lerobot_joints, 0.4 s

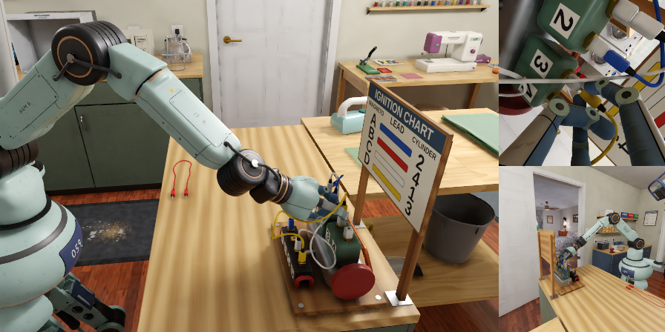R joints 23 40 87 -70 -26 54, 725 -202 1030, 85 7 -52, 52 7 85, 19, tips 0 28 103, 13 4 147, -11 3 146. Torso joints 292. Base. Camera 452 -806 1514, 11 86 -50, 99 -13 -1
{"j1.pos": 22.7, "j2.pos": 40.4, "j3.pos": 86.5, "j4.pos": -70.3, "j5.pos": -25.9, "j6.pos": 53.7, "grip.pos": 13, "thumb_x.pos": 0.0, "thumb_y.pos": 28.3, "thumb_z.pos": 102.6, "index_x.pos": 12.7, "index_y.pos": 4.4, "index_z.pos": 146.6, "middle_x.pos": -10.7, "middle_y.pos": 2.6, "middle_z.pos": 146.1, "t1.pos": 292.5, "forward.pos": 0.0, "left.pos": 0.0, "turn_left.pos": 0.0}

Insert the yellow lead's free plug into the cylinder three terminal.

{"j1.pos": 19.3, "j2.pos": 38.7, "j3.pos": 89.4, "j4.pos": -49.3, "j5.pos": -18.1, "j6.pos": 40.2, "grip.pos": 3, "thumb_x.pos": 0.0, "thumb_y.pos": 28.5, "thumb_z.pos": 102.6, "index_x.pos": -2.4, "index_y.pos": -1.2, "index_z.pos": 138.9, "middle_x.pos": 4.1, "middle_y.pos": -1.0, "middle_z.pos": 138.9, "t1.pos": 292.2, "forward.pos": 0.0, "left.pos": 0.1, "turn_left.pos": 0.0}
